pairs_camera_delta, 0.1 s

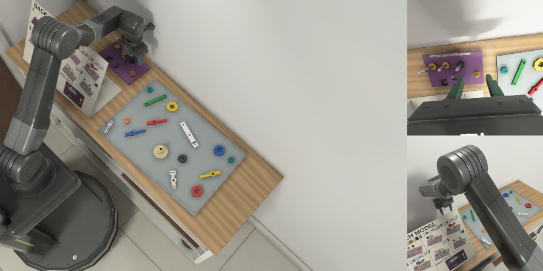R -289 -333 1626, -11 37 92, 72 67 -18, 51. Base. Camera 2376, 11 -37 -92

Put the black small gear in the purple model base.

position x=+24 y=+46 z=-10 rotation rx=+0.0 ry=-0.2 rz=-0.4 grip=+1 | base forward=+0 left=+0 turn_left=+0.0
